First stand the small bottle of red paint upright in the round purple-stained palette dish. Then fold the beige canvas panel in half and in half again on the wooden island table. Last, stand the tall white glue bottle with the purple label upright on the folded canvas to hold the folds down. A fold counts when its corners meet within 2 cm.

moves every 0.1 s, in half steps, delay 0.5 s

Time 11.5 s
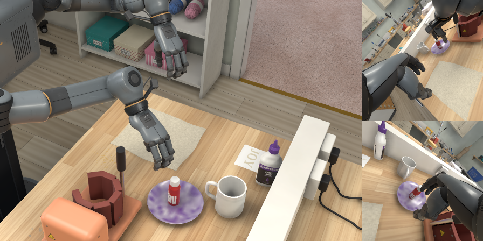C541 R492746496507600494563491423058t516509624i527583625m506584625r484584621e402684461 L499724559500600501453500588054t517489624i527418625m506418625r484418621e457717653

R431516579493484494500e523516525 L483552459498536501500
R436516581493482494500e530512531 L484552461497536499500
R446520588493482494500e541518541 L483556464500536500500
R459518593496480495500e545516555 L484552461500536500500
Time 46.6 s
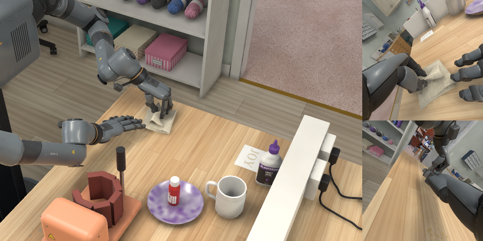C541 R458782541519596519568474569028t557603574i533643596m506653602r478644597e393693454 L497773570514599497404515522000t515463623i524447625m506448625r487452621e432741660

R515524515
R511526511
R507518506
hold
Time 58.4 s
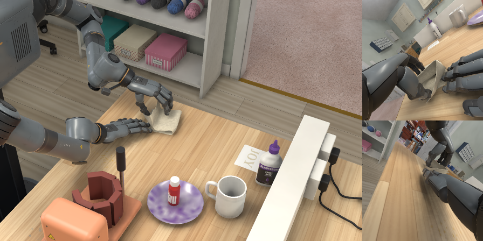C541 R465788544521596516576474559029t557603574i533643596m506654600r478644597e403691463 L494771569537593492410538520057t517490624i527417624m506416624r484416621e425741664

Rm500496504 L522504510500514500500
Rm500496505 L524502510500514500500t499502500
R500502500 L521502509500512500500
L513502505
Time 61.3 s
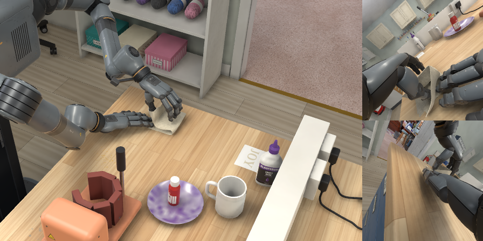C541 R466788554524596513585473546029t557603574i533643596m506654600r478644597e414687476 L500771565529593479424536555058t517490624i527417624m506416624r484416621e432727671

Rm500495506r500501498 L517502504500504500500
Rr500502497 L522502506500506500500
Rr500501498 L524502505499506498500
Rr500502497 L523502503499506498500
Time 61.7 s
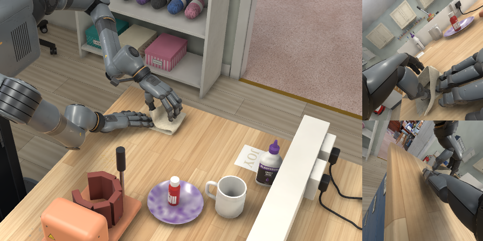C541 R466788555524596513584473546029t557603574i533643596m506654600r478645597e414687476 L500771565529593479424536555057t517490624i527417624m506416624r484416621e432727671

L520502502500506500500t499500500
Rm500495505r500502497 L516502502500504500500
Rr500502496
Rr500502496
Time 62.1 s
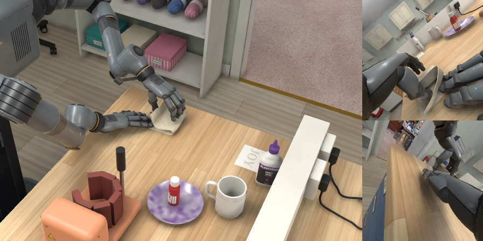C541 R466788554524596513584473546028t557603574i533643596m506653601r478644598e414687476 L503771566528593478427536558058t518490624i527417624m506416624r484416621e434724671

Rr500502495 Lt498501500
Rr500503494
R498492494r500503495
R494476490r500500501 L500504500
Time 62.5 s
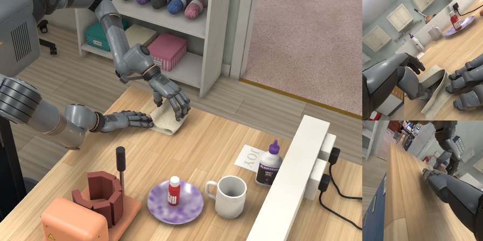C541 R466788554524596513584473546028t557603574i533643596m506653601r478644598e414687476 L506771566527593478428535560058t518490624i527417624m506416624r484416621e435722671

R485470469499496503500r500498504e478466473
R479476444500492500500m500501499e459474450
R498480429500490500500m500503496e445492436 Lt499501500
R532480426501486502500m500504496e441508436 L502504499
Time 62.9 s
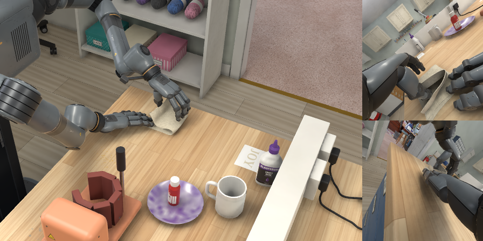C541 R465787554524596513584473546028t557603574i533643596m506652602r478646593e413686475 L506771566528593477428536560058t517491624i527417624m506416624r484416621e435723671

R562480435501484502500
R580484447500486500500
R581490475498492501500
R571496509500496500500 L500504500t500501500
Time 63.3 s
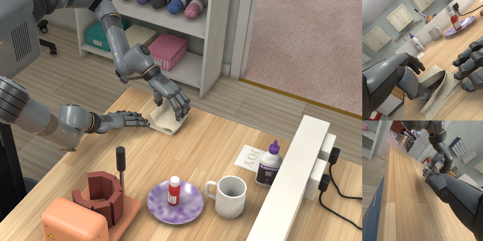C541 R463782544523596514582473550027t557603574i533643596m506650604r478644597e406682466 L506771566528593477428536560057t516490624i527417624m506416624r484416621e435723671

R546504542
R516512554500500500500 Lt501501500
R492518547
R476522532
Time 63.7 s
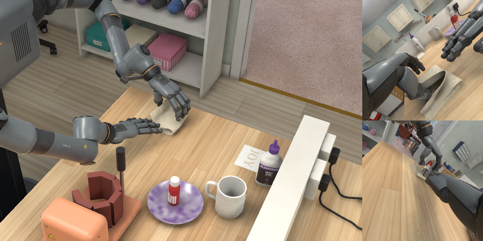C541 R478779533521597515577474558028t557603574i533643596m506653602r478644597e398691458 L506771566528593478428535560057t516490624i527417624m506416624r484416621e435723671

R477524516 Lt500502500
R484526509
R492528506e505516507 Lt500503500
R494528502
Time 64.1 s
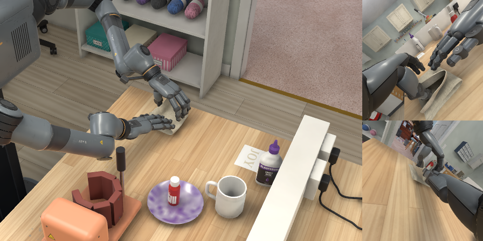C541 R483781543520597516576474559028t557603574i533643596m506653602r478644597e406692465 L506771567528593478428536560057t517490624i527417624m506416624r484416621e435723671

R498518501
L500504500
R499506498
Rr500498502
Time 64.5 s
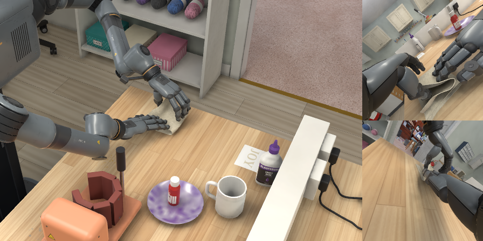C541 R479786545521597516577474559028t557603574i533643596m506653601r478644597e407694467 L506771566528593478428536560057t516490623i527417624m506416624r484416621e435723671

Rm500498502
L493498505501498502500
Ri500499502m500497503 L485488511502494504500t501503500
Rr500497503 L474484515506492508500
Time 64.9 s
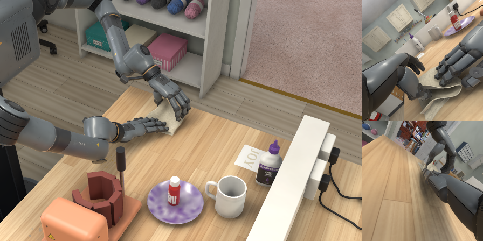C541 R479788545522596516576473559029t557603574i533643596m506654600r478646596e407696467 L506771566528593478428536560057t516490623i527417624m506416624r484416621e435723671

L464488522511490515500t500499500
Rm500497504 L459496522516488522500
Ri500499500r500497503 L459502522517486525500
Ri500500499 L468508516518488527500
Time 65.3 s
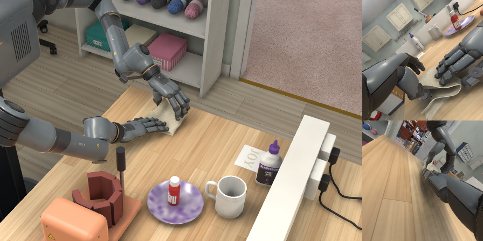C541 R479788545522596516576473559029t557603574i533643596m506654600r478645596e407696467 L505770568527594479427534559059t517492624i527417624m506416624r484416621e435721672

Ri500499501 L479516511519490529500t500499500
Rm500497503r500498503 L483516507517494525500
L482512508513496521500
L474506511508498514500
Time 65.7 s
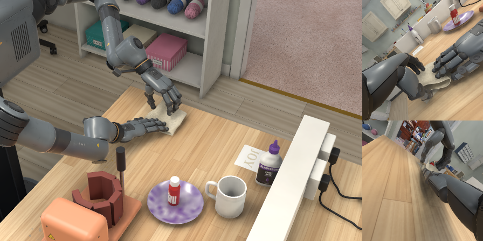C541 R479788545522596516576473559029t557603574i533643596m506654601r478644596e407696467 L496769573514598490418517554059t517491624i527417624m506416624r484416621e436713674

Ri500499501 L470502512506500508500e500476506
Rm500497504 L475496513505500507500e499476507
L486490508504500505500e500482504
L500474504503500507500
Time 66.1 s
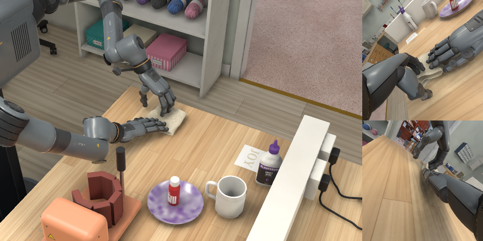C541 R479788545522596516576472559029t557603574i533643596m506653601r478644597e407696467 L491772575496600502414495550058t517491624i527417624m506416624r484416621e441711672

Rm500496504 L514452503504500509500
L528436504506500510500
L540426503507502512500
L538434503506502510500
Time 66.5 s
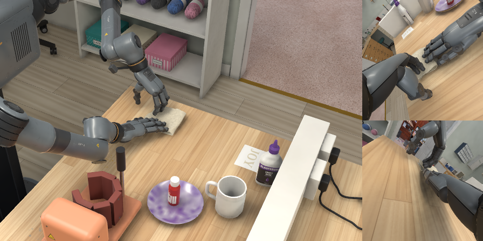C541 R479788545522596516576472559028t557603574i533643597m506653601r478644597e407696467 L485771578491599506414489550058t517491624i527416624m506416624r484416621e441706673

Ri500499500 L529450503506500508500
L518472501
L508488499501500502500
hold
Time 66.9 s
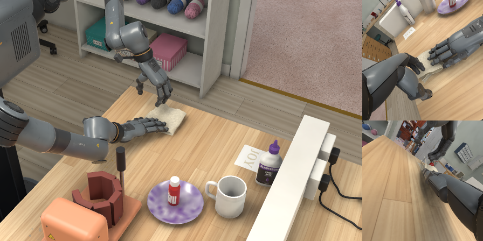C541 R479788546522596516576472559028t557603574i533643597m506653601r478644597e407696467 L490758579483598510415481549058t517491624i527416624m506416624r484416621e444699671

Rr500499502
Ri500499501
L500502500
Ri500499502r500498501
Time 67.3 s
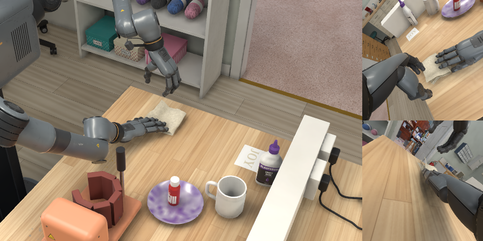C541 R479788545522596516576472559028t557603574i533642596m506653601r478644597e407696467 L494751579479597512416476549058t517491624i527416624m506416624r484416621e447698669

L503502501
Ri500500501r500499500 L503502501
R500506500r500498501
Rr500498500
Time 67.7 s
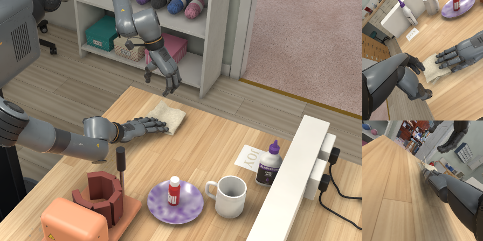C541 R479788545522596516576472559028t557603574i533642596m506653601r478644598e407696467 L494751579479597512416476549058t517491624i527416624m506416624r484416621e447698669

Rm500497503
Rr500500497 L504496498t500503500i500496500m500496500r500496500
Rr500501497 L516478491t500509500i501490500m500491500r499491500
Rr500499499 L528460484t500510500i501489500m500490500r499490500
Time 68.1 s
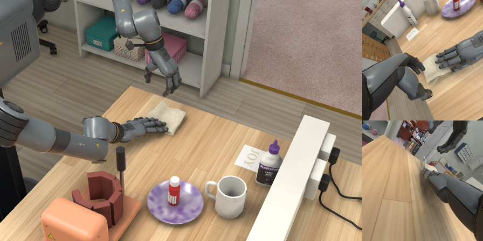C541 R479788545523596516576472559028t557603574i533642597m506652602r478643599e407696467 L494751579479597512416476549058t517491624i527416624m506416624r484416621e447698669

Rr500499501 L540446477t500508500
Rr500500502 L545444472497498499500i500497500
Ri500501500m500497504 L539454475490488498500
Rr500499503 L531470481482480494500
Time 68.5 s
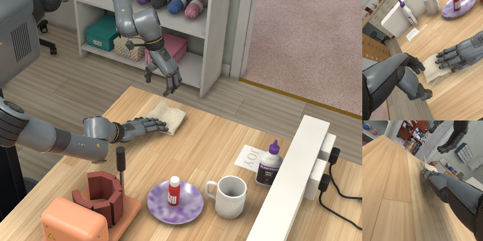C541 R479788546522596516576472559028t557603574i533642597m506653601r478643596e407697467 L495749579479597512416476549065t517494624i527413625m506412624r484412621e448698668

Rr500500501 L527478482477476492500
Ri500501499 L525482481475474491500
Ri500502498m500496504 L526484478475474491500
Ri500502497 L525486477475474493500
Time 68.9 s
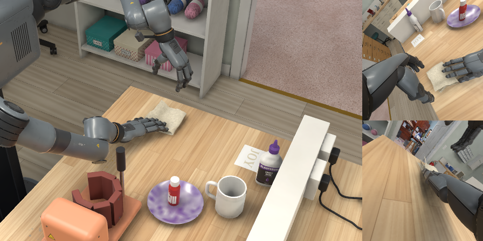C541 R479788545522596517576472559029t557603574i533643596m506653601r478644597e407697467 L504738573480598508414478546080t517501624i528405625m506405624r483406621e454700662

Ri500501498 L527488476475474493500
Ri500501499 L527488476476474490500
Ri500501498m500496505 L525486477476472490500
L522488475475472493500
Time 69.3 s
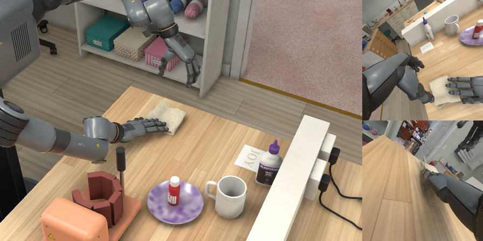C541 R479788545522596516576472559029t557603574i533644596m506653601r478644597e407697467 L510734568486598488406491532080t517502624i528405625m506405624r483406621e453702663

Ri500501498 L524488475475474493500
Ri500502497 L524488475475474491500
Ri500501496 L524488475476474490500e506528482
Rm500495505 L524490475477474492500e509526479
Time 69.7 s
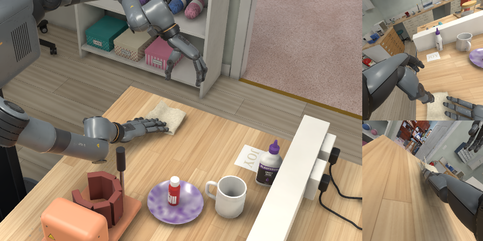C541 R479788546522596516576472559029t557603574i533644596m506653601r478644597e407696467 L516730562497595468401501513080t517502624i528405625m506405624r483405621e453706661

Ri500501497r500500499 L526488474475474493500
Ri500499501 L524488475475474493500
Ri500500502 L524488475476474490500
Ri500499503r500501500 L524488475476474490500
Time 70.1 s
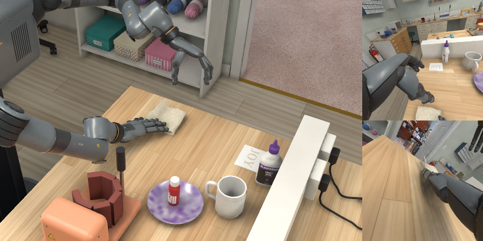C541 R479788546522596517576472559029t557603574i533644596m506653601r478644597e407696467 L521727556510587452401508493080t517502624i528405625m506405624r483405621e455712658

Ri500499502 L523490473475474493500
L525490472475474493500
L525490472475474491500
Rr500501499 L525490472476474490500
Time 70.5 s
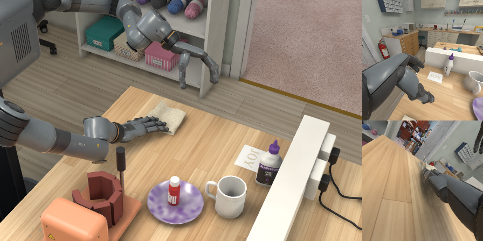C541 R479788546522596516576472559029t557603574i533644594m506653601r478644596e407696467 L527724551526576441405510472080t517502624i528405625m506405624r483405621e457720651

L525490472477472492500
L524492470475472493500e507518445
Ri500499501 L524494470475474491500
Rm500495506 L529494466479476491500
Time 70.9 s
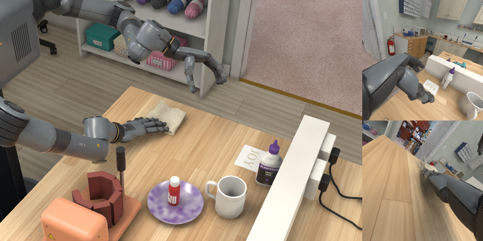C541 R479788546522596516576472559029t557603574i533643596m506653601r478645596e407696467 L533721545542562434413509452080t517502624i528405625m506405624r483405621e458727642

L543492452485484495500
L557490439492492497500e523480425
L565494433e523468425
L563496439e518466429
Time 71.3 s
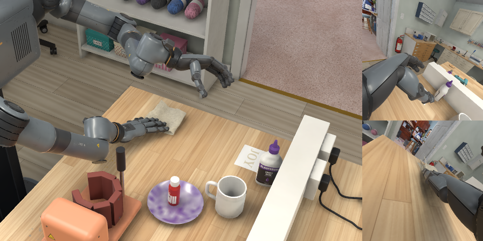C541 R479788546522596516576473559029t557603574i533643596m506653601r478646595e407696467 L539719538559547435425503434080t517502624i528405625m506405624r483405621e460731630

L550498453
Ri500499501 L533498471
Rm500494505 L516500487
L504500498
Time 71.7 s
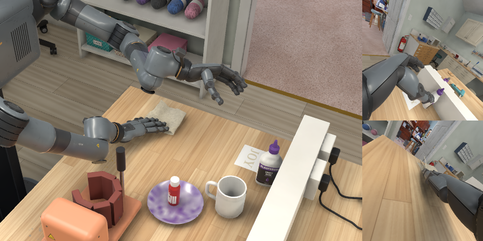C541 R479788545522596517576472559028t557603574i533643596m506653601r478646595e407696467 L551717526566541437430500428080t517502624i528405625m506405624r483405621e464728613

hold
hold
hold
Rm500495506
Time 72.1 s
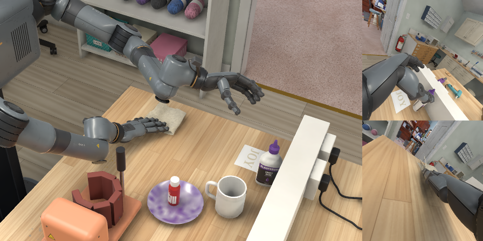C541 R479788545522596517576472559028t557603574i533643596m506653601r478646595e407697467 L558716519566541436430500428080t517502624i528405625m506405624r483405621e465724604

Ri500500501 L502500499
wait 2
Ri500500499
Ri500501498 L500502500
Re504494505 L500506500e500506500
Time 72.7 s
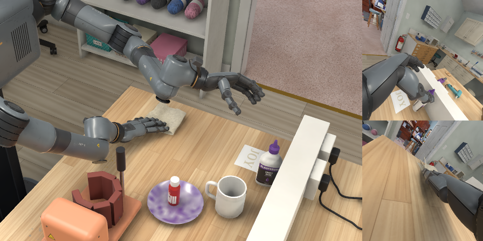C541 R479788546522596517576473559028t557603574i533642596m506653601r478646595e407696467 L558716519566541436430500428080t517502624i528405625m506405624r483405621e465724604

Ri500501498e506494504 L500514500e500512500
R499504498e506492504 L502520499e502520499
Ri500501497e506492504 L502526499e502526499
Rm500495506e504492505 L502530499e500530500
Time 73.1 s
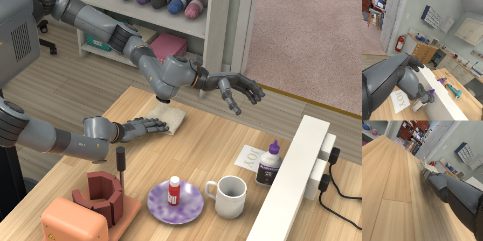C541 R479788546522596517576472559028t557603574i533643597m506653601r478646595e407697467 L558716519566541436430500428080t517502624i528405625m506405624r483405621e465724604

Ri500501497e504492505 L500534500e500534500
Ri500502496e502492506 L500538500e500538500
Ri500502496e503492507 L501540502e500540500
Ri500502494m500495505e500494506 L503542501e500540500
